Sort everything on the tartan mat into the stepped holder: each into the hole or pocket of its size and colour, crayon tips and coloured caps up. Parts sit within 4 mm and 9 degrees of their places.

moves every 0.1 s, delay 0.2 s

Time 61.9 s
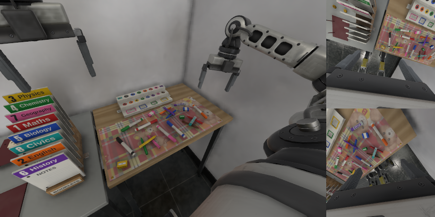C540 R551571363489599491599511499110e601533313 L447530310500600500581500558110e418487245 E464540

R462523506504496495500e476516520
R466517505504496496500e478511517
R471513503504496496500e482506513
R477508502504496497500e485504510
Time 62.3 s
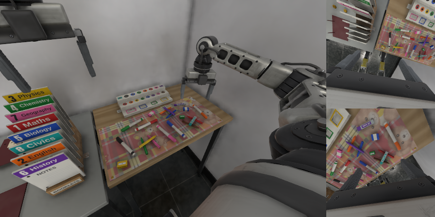C540 R533583366497600496600503506110e591541322 L447530310500600500581500559110e418488245 E464540

R484505502503497498500e489502507
R492503501
R497501500
hold
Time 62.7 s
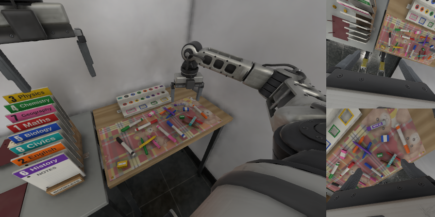C540 R528585367500600500600500509110e586542325 L447531310500600500581500558110e418488245 E464540

hold
R501501500501500500460
R501505501504500500460 L500496500
R500510501508500501460 L500492500
R500517500512500501461 L501486500
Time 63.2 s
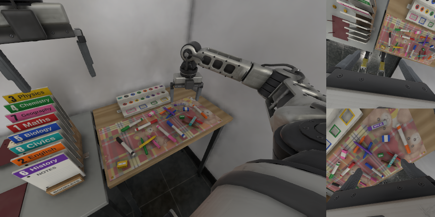C540 R527585367500600501600500509089e586542325 L447530310500600500581500559110e418488245 E464540

R501524500514500501500 L500481500
R500528500512500502500 L500477500
R500528501509500502500 L500476500
R500524501505500501500 L500477500
